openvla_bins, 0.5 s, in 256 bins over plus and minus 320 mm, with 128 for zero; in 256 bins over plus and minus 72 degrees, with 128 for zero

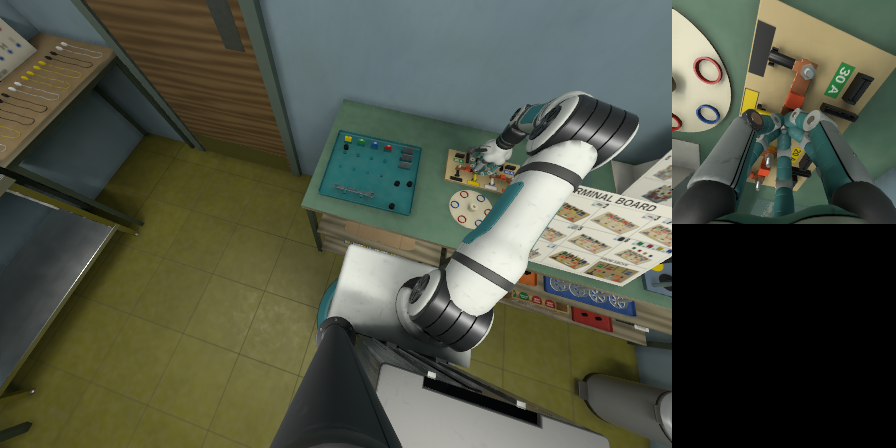R 581 -225 914, 0 36 93, 78 -58 23, 9, tips 0 -12 146, 12 -4 147, 8 10 147, -7 10 147, -11 -4 146. Base. Camera 818, 0 -36 -93

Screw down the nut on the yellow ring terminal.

128 128 128 128 164 221 0 128 128 128 128 128 128 128 128 128 128 128 128 128 128 128 128 128 128
